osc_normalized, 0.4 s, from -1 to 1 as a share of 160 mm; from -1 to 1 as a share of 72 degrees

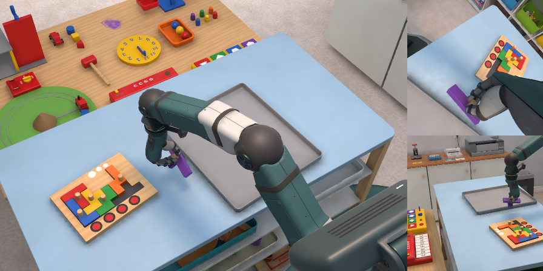R 600 -15 105, -14 -61 -78, 17 76 -62, 6, tips 15 35 124, 23 55 125, 6 57 125. Base. Camera -84 586 1277, 44 -47 -77, -73 -69 0

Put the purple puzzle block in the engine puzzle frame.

[0.132, 0.355, 0.000, 0.094, -0.226, -0.449, 1.00, 0.000, 0.000, 0.000, 0.000, 0.000, 0.000, 0.000, 0.000, 0.000, 0.000, 0.000, 0.000]
